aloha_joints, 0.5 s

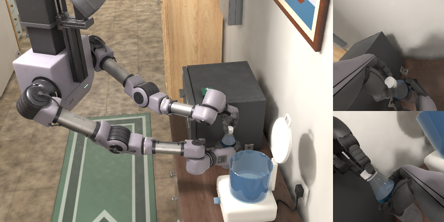R joints 48 -18 37 66 -42 -1, 690 151 122, -7 97 -23, 100 7 0, 48, tips 16 13 124, 23 75 125, 5 76 125, -14 78 122, -34 75 108. L joints 64 -21 34 -47 -97 85, 691 144 207, 0 0 -100, -30 -95 -1, 28, tips 14 -23 125, 22 -66 126, 5 -66 125, -11 -40 66, -27 -38 59. Torso joints 564. Base. Camera 961 -1220 1263, -31 76 -57, 94 34 -5
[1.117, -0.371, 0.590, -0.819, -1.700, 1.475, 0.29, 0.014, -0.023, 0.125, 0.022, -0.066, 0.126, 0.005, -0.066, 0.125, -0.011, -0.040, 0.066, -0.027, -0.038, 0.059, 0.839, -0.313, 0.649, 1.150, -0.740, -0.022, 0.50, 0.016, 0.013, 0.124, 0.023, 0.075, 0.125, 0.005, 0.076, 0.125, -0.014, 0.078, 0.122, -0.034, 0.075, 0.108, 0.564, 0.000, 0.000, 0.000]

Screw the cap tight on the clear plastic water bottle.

[1.044, -0.376, 0.730, -0.834, -1.654, 1.300, 0.08, 0.022, -0.077, 0.095, 0.020, -0.037, 0.113, 0.005, -0.040, 0.112, -0.011, -0.040, 0.061, -0.027, -0.038, 0.055, 0.838, -0.313, 0.650, 1.151, -0.741, -0.022, 0.35, 0.019, 0.058, 0.109, 0.022, 0.053, 0.119, 0.005, 0.063, 0.121, -0.014, 0.072, 0.121, -0.043, 0.071, 0.108, 0.564, 0.000, 0.000, 0.000]
